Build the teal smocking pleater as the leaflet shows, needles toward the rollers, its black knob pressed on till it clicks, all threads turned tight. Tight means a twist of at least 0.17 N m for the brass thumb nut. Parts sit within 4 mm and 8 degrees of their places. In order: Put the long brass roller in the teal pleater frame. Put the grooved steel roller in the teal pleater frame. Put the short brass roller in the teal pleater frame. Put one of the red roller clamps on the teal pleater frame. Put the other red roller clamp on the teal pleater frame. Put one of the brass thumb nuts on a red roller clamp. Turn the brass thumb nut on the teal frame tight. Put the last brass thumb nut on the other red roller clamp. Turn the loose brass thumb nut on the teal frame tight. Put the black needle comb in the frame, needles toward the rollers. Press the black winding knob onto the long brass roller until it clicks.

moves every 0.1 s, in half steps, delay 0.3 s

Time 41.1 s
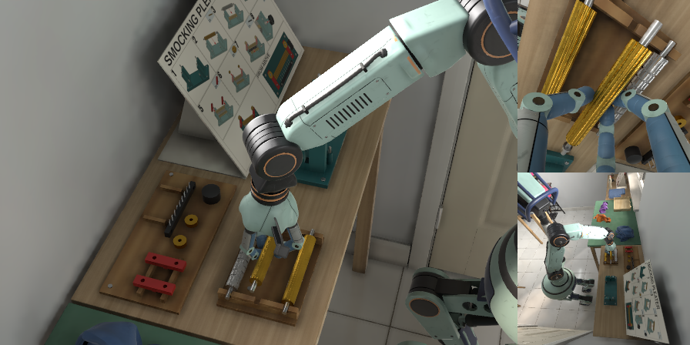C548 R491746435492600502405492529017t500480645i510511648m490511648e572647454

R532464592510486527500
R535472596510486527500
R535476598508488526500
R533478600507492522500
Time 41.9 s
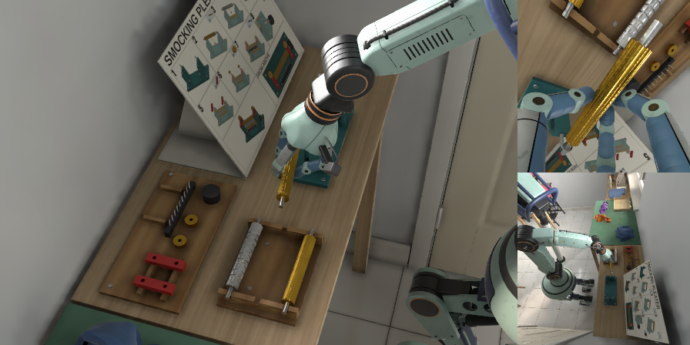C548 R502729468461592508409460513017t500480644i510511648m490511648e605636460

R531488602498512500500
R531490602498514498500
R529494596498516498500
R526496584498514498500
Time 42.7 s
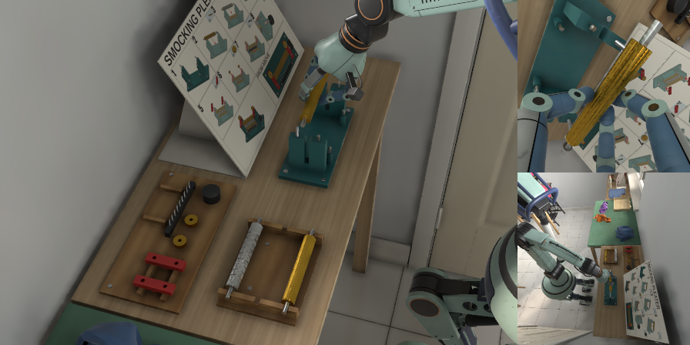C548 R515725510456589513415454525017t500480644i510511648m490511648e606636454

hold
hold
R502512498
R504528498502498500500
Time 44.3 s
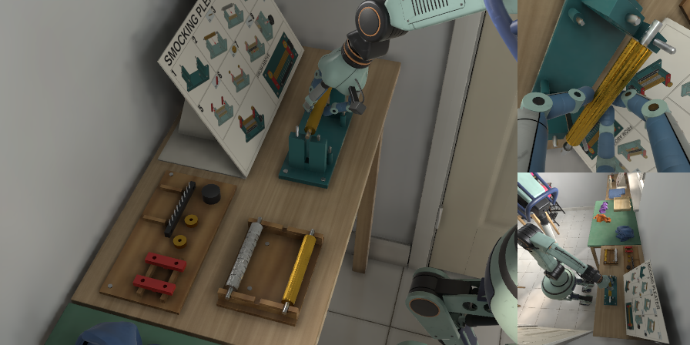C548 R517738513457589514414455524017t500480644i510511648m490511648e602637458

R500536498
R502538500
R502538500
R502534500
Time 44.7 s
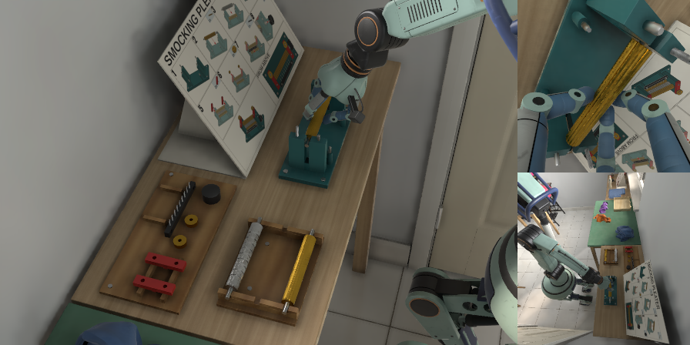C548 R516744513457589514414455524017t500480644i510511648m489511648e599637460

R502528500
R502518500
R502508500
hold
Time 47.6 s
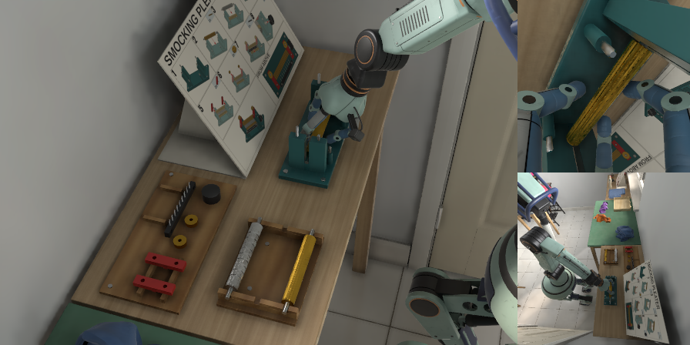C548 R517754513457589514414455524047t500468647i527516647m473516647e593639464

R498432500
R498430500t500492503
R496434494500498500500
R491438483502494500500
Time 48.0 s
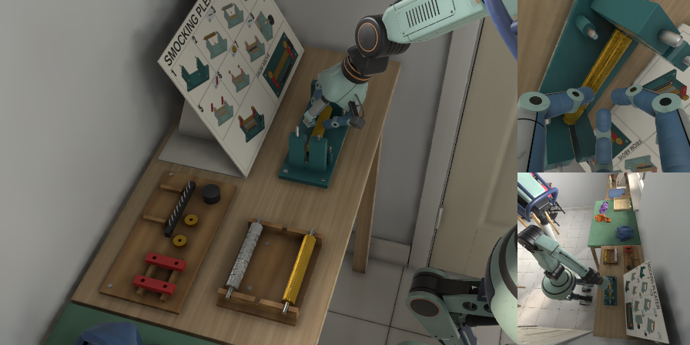C548 R517744513457589514414455524022t500479644i516509643m485509643e599637460

R477456455504488502500
R463476426506482502500
R456490413506478502500
R454494407506478502500
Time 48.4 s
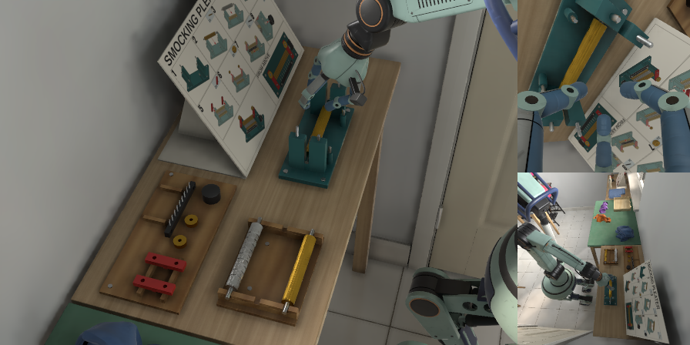C548 R516729511457589514414454522042t500471647i526515647m475515647e605636455

R453496405506480500500
R453498405504484496500
R451504405500490494500
R451506405497498490500
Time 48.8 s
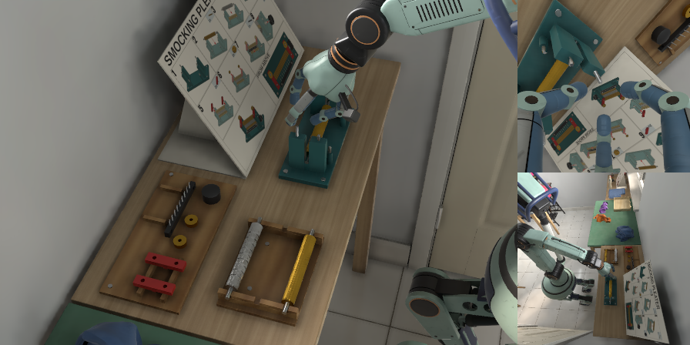C548 R507726494454588513412453507043t500471647i526515647m474515647e609636456

R451510405493504486500
R451512405491510483500
R452516407489518481500
R452518409489522479500
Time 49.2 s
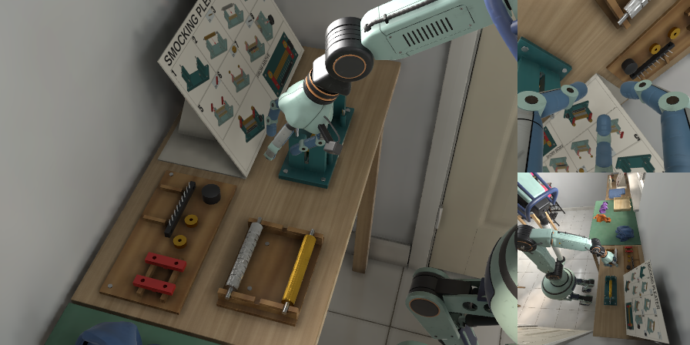C548 R497726473458590511410457500043t500471647i526515647m474515647e603637460

R452520409486524477500
R456526415487524479500
R465542434491518483500
R479558459493512490500
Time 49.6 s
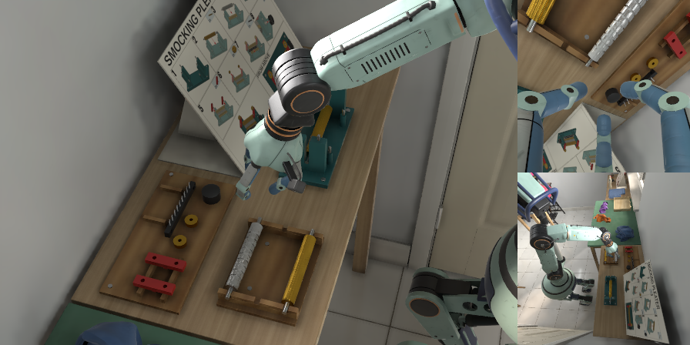C548 R487729453472596509405471514043t500471647i526515647m474515647e585641459

R491554483496506496500
R498540496
R500522500
hold
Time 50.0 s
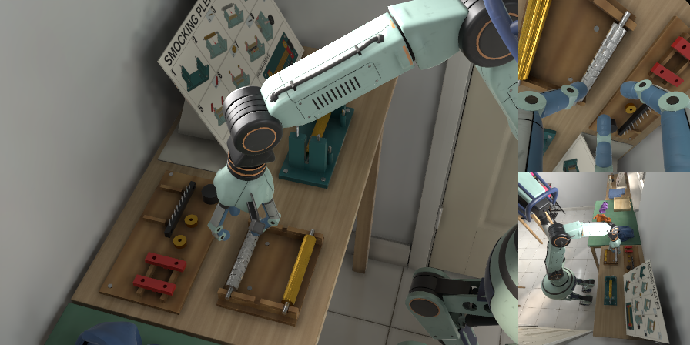C548 R480738439486599505405485529043t500471647i526515647m474515647e569649454

hold
hold
R500516502
R500534504500500498500
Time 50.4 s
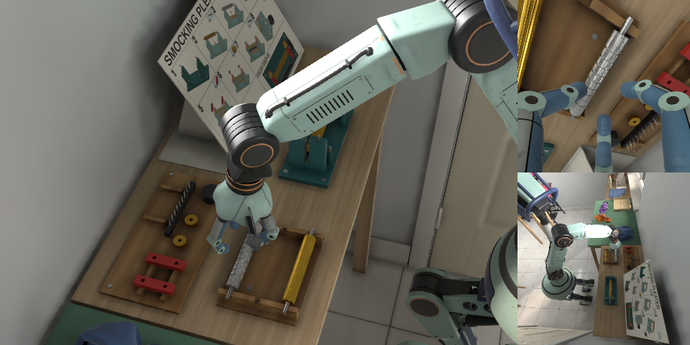C548 R480743438486599504406486530043t500471647i526515647m474515647e567650454

R500542502
R500540500
R500536500
R502534502
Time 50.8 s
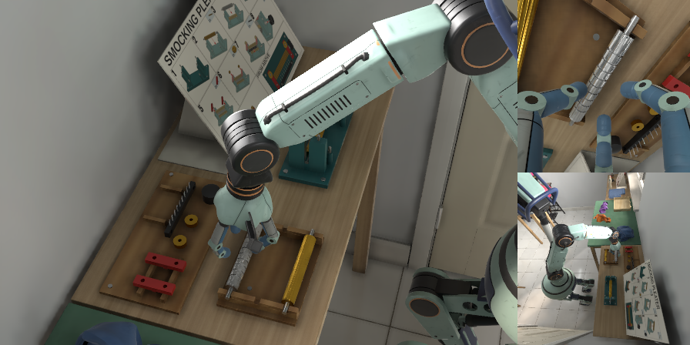C548 R480748438487599504405486530043t500471647i526515647m474515647e565651454

R500520500
R500506500
hold
hold
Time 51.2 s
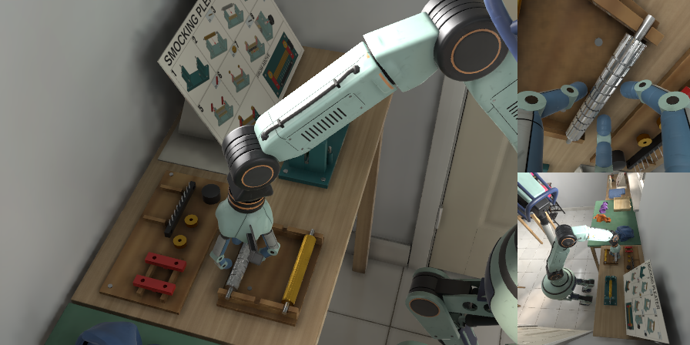C548 R480756439487599504405487530043t500471647i526515647m474515647e562653453

Rt500508500i491495500m508495500
Ri493496502m507496502
Rt500507500i493496501m508495501
Rt500507499i491495499m510494499
Rt500509498i489494497m511493497
Rt500512497i489493497m512493496
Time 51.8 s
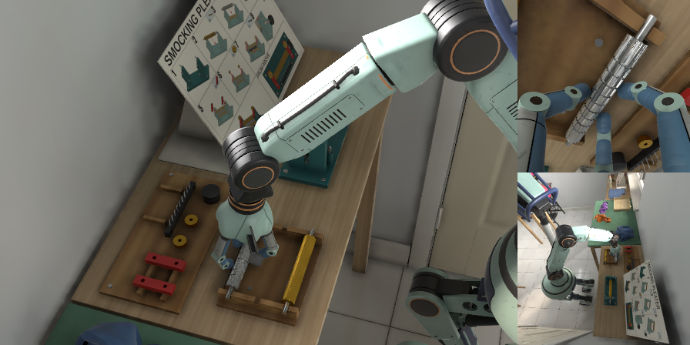C548 R480756439487599504405486530032t500475647i521512648m479512648e562653453

Rt500514495i490492497m511491495
Rt500516493i491490496m511489494
Rt500517492i492488496
Rt500519489i494489496m507489495
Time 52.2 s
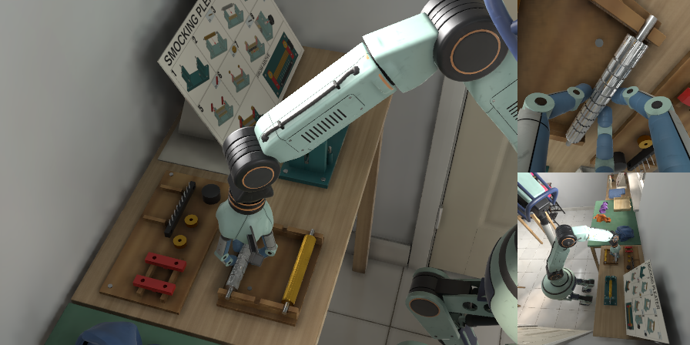C548 R480756438487599504405486530020t500476648i512510647m488509648e562653453

Ri495489496
hold
R500496500
R500482500
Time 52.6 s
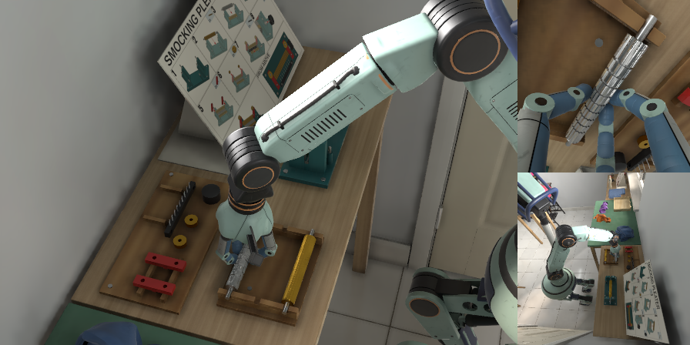C548 R480756439487599504405486530016t500477648i510509648m491509647e562653453

R500466500
R500448502
R502436504500498502500
R507430514500498504500
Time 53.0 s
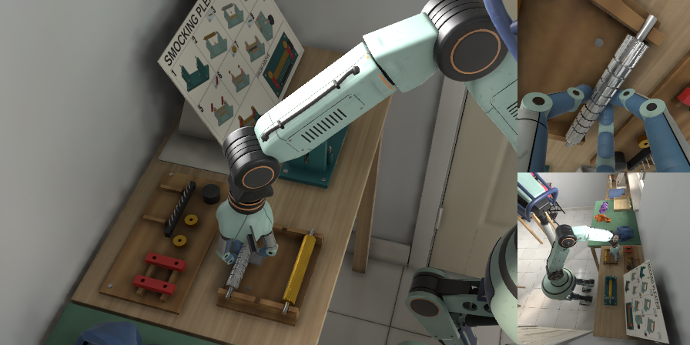C548 R480755439487599504405486530016t500477646i510509648m491509647e563653453

R514432523500498506500
R523438543503498512500
R532446562505498518500
R539456578505496522500
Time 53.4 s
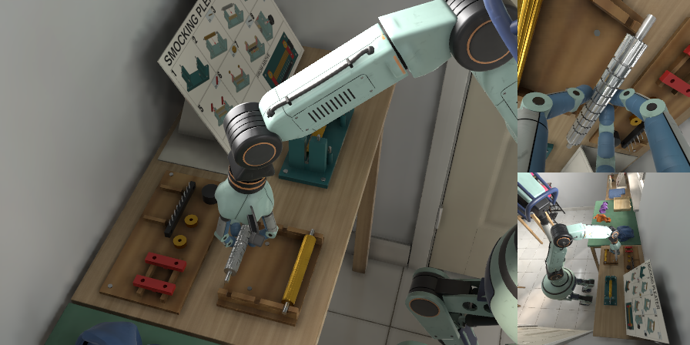C548 R480742440485599504405485529016t500477646i510509648m491509647e568649455

R544466585505496522500
R546472587503496522500
R546476589503496518500
R546478593505498512500
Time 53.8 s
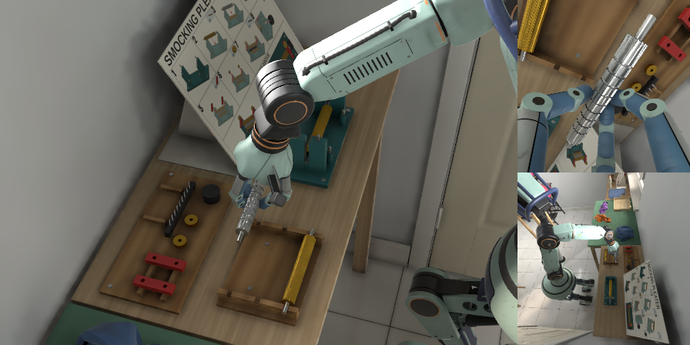C548 R486731452473596506408472526016t500477646i510509648m491509647e584642459

R546482593
R544488593502502498500
R544492593499504492500
R544496593497504484500
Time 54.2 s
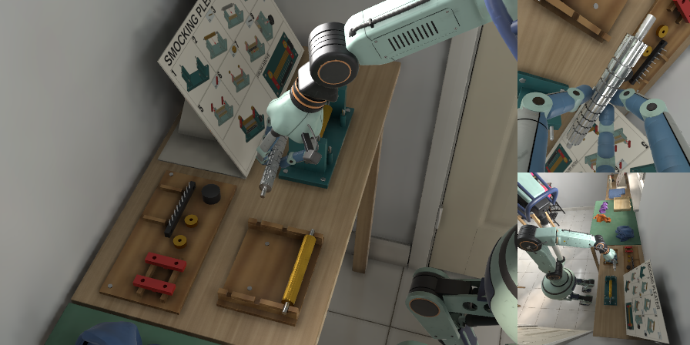C548 R496726472460591508412459523016t500477646i510509648m491509647e601637461

R542498593497506478500
R543502595496506476500
R540506589496506476500
R533522570499504480500
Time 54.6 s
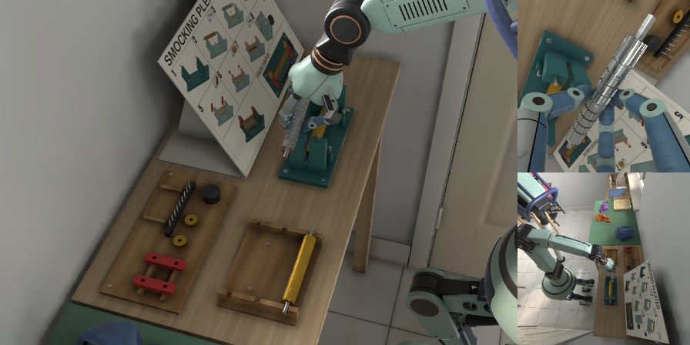C548 R506724492465593508410464524016t500477646i510509648m491509647e604636458

R521538547499504486500
R510542523499502492500
R503536508
R500520500502500498500
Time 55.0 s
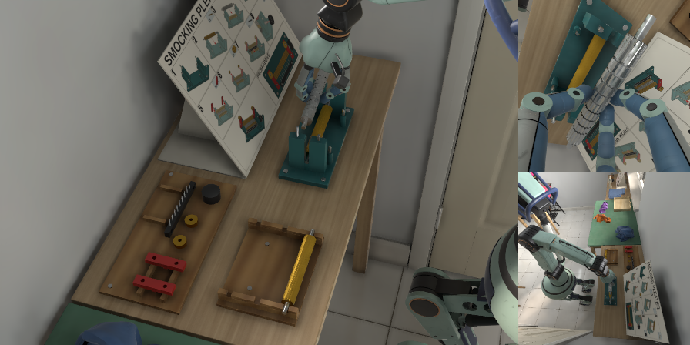C548 R515727510480598506406479528016t500478646i510509648m491509647e596638462

hold
hold
hold
R500504500498504500500
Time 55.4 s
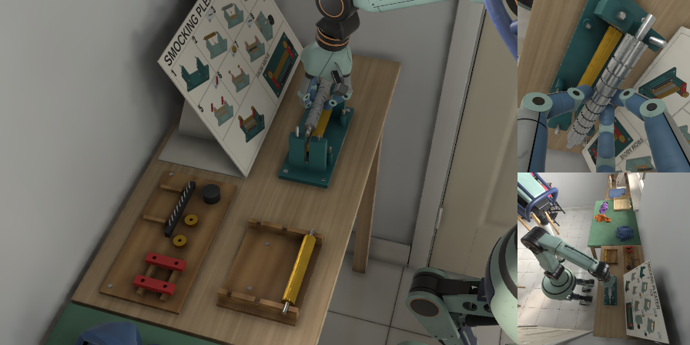C548 R516735513483598506406482529016t500478646i510509648m491509647e592639464

R500512502
R500518502498504500500
R500518502
R500520500
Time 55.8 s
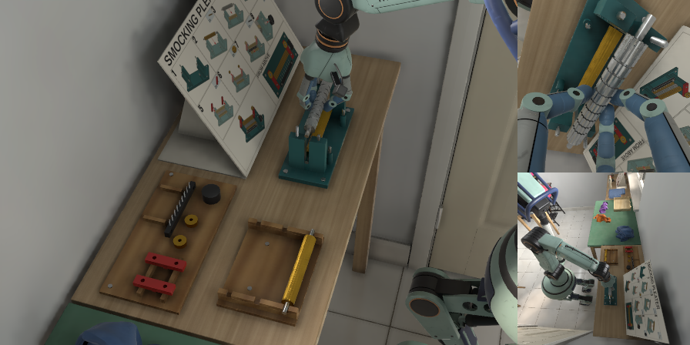C548 R516735514484598506406483531016t500478646i510509648m491509647e592639465

R502524500
R502534500
R500538500
R500532500
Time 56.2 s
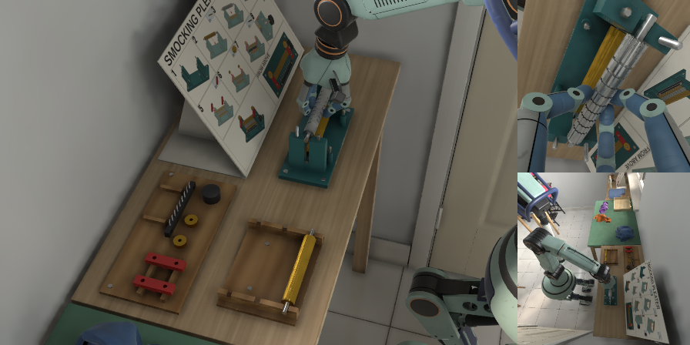C548 R516740514484598505407483532016t500478646i510509648m491510647e590640466

R500520500
R500510500
hold
hold
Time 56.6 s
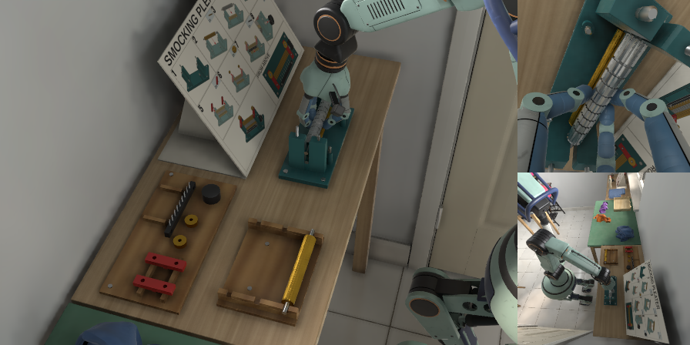C548 R516748514484599505407483532016t500478646i510509648m491510647e587641468

Rt500487500i507504499m493504499
Rt500486499
Rt500486499i507504499m493504499
Rt500494500i509505500m492504499
R500502500t500502501i510504500m489504500
